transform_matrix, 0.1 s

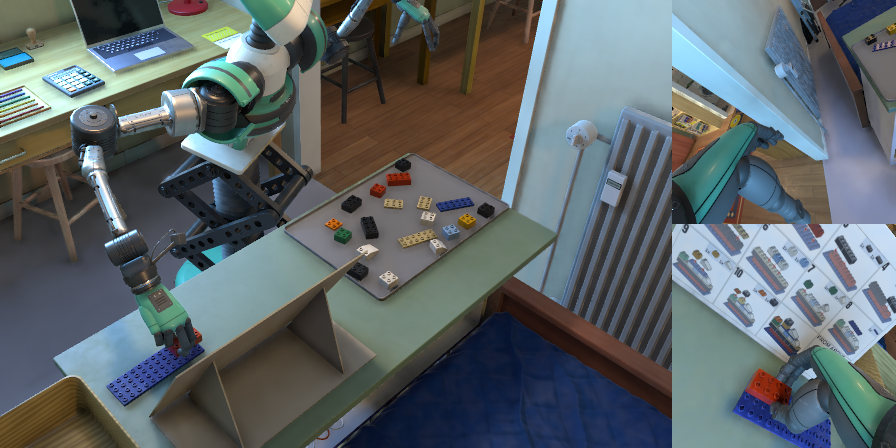R 247 -718 47, -1 1 -100, 92 -39 -1, 26, tips 15 26 124, 23 66 125, 6 67 125, -10 42 56, -22 42 51. L 361 436 214, 0 0 -100, -100 0 0, 96, tips 15 12 123, 21 -106 124, 4 -106 125, -13 -107 122, -28 -104 102. Base. Camera 876 -1442 1115, -29 71 -64, 92 38 1
right matrix: 0.392 0.920 -0.010 0.247 0.920 -0.392 0.006 -0.718 0.002 -0.012 -1.000 0.047; gripper: 0.026; thumb: 0.015 0.026 0.124; index: 0.023 0.066 0.125; middle: 0.006 0.067 0.125; ring: -0.010 0.042 0.056; little: -0.022 0.042 0.051
left matrix: -0.001 -1.000 0.000 0.361 -1.000 0.001 -0.001 0.436 0.001 0.000 -1.000 0.214; gripper: 0.096; thumb: 0.015 0.012 0.123; index: 0.021 -0.106 0.124; middle: 0.004 -0.106 0.125; ring: -0.013 -0.107 0.122; little: -0.028 -0.104 0.102
base: 0.000 0.000 0.000

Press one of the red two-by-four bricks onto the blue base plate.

right matrix: 0.401 0.916 -0.010 0.242 0.916 -0.401 0.006 -0.718 0.001 -0.012 -1.000 0.043; gripper: 0.011; thumb: 0.019 0.057 0.112; index: 0.022 0.050 0.120; middle: 0.006 0.052 0.119; ring: -0.011 0.042 0.056; little: -0.021 0.042 0.051
left matrix: -0.001 -1.000 0.000 0.362 -1.000 0.001 -0.001 0.437 0.001 0.000 -1.000 0.214
